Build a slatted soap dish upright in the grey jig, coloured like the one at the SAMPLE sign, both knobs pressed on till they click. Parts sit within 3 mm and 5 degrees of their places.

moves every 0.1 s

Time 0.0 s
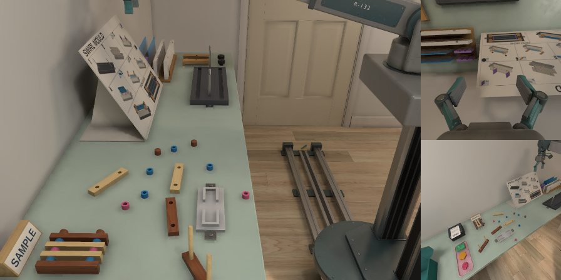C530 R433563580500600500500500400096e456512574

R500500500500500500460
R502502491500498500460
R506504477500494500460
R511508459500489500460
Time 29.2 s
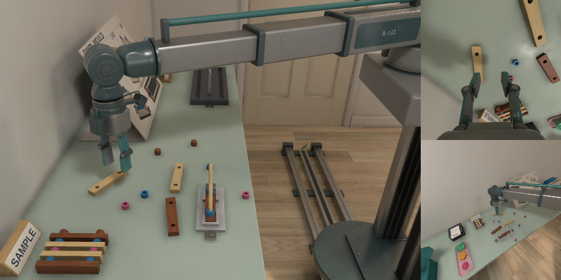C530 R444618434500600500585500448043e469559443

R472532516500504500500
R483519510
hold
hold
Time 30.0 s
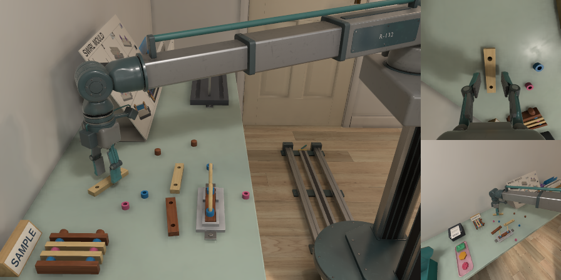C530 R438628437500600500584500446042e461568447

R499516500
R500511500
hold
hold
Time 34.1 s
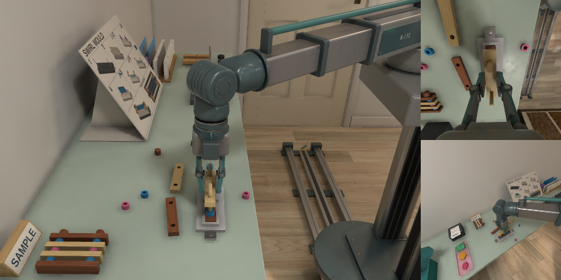C530 R499619414500600500600500500021e519560429

R500524500
R500513500
hold
hold
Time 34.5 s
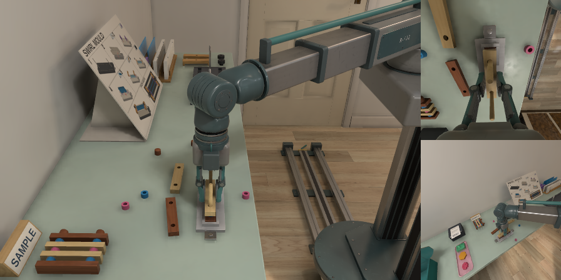C530 R499623414500600500600500500021e519565429

R500501500500500500516
hold
hold
hold
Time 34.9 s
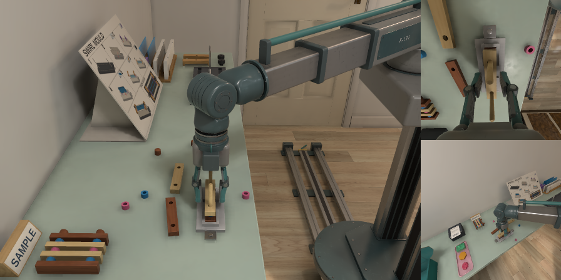C530 R499624414500600500600500500037e519566429

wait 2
R500498500
R500487500
R499472500
R497455500
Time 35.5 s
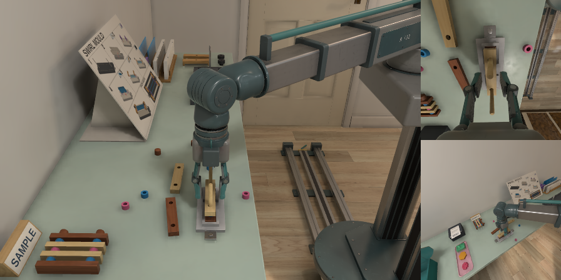C530 R499620414500600500600500500037e519562429

R491448501
R473457501
R454475502
R440494502
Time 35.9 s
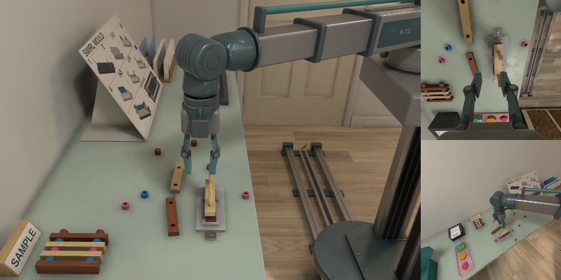C530 R492605414499600500600501500037e512549429

R435507502
R437520503
R441530502
R445539502
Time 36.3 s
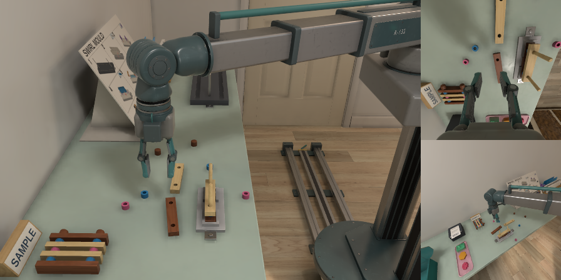C530 R470610414500600500600500500037e491554428

R450542502
R458537502
R469529502
R482517501
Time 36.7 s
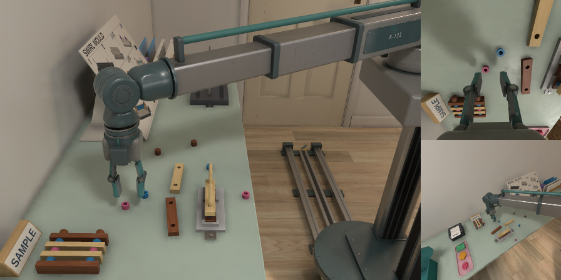C530 R455623415500600500600500500037e476565427

R492508501
hold
hold
hold
R500506500
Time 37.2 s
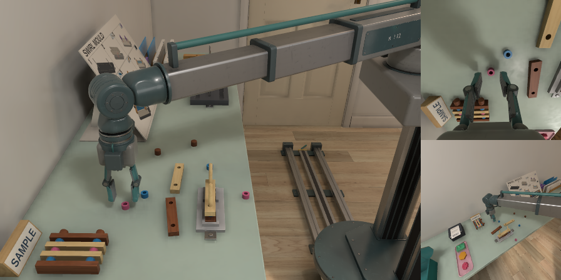C530 R453625415500600500600500500037e475567427

R500513499
R500517499
R500516500
R500511500
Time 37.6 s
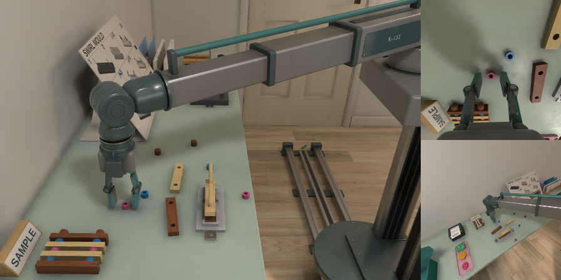C530 R453630415500600500600500500037e475571427

hold
hold
R500500500500500500463
hold
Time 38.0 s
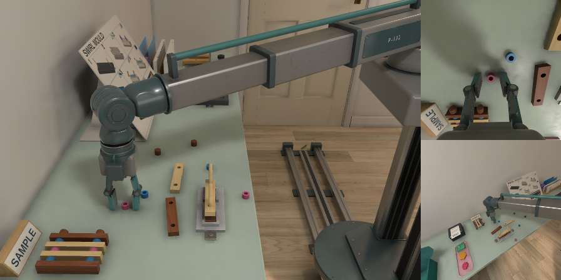C530 R453631415500600500600500500037e474572427

hold
hold
hold
hold
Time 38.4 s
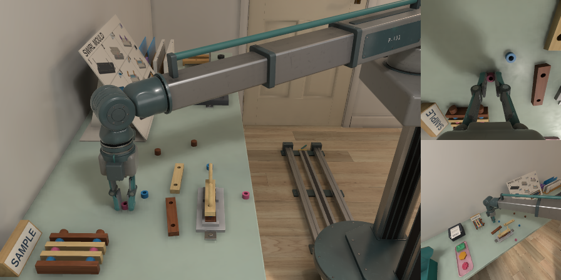C530 R453631415500600500600500500016e474572427

hold
hold
R501497500
R503485499
R509471498
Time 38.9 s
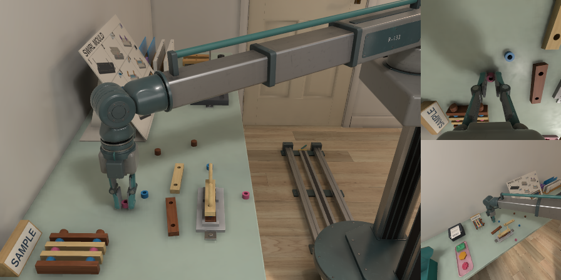C530 R453628415500600500600500500016e475571427

R521459495
R534453492
R544450490
R548452489
